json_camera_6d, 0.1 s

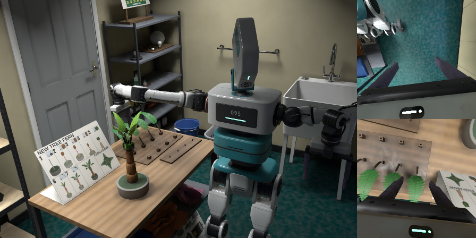R -322 61 2081, 14 92 35, -52 37 -77, 90. L 561 235 1320, 4 91 41, 86 17 -47, 128. Base. Camera 1069, -4 -91 -41
{"right": {"position": [-0.322, 0.061, 2.081], "rotation": [0.841, 0.075, -0.535, -0.522, 0.374, -0.767], "gripper": 0.090}, "left": {"position": [0.561, 0.235, 1.320], "rotation": [0.501, -0.375, 0.780, 0.864, 0.173, -0.472], "gripper": 0.128}, "base": [0.000, 0.000, 0.000]}

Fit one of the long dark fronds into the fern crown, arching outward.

{"right": {"position": [-0.322, 0.061, 2.081], "rotation": [0.843, 0.081, -0.532, -0.522, 0.370, -0.769], "gripper": 0.090}, "left": {"position": [0.561, 0.235, 1.320], "rotation": [0.501, -0.375, 0.780, 0.864, 0.172, -0.473], "gripper": 0.128}, "base": [0.000, 0.000, 0.000]}
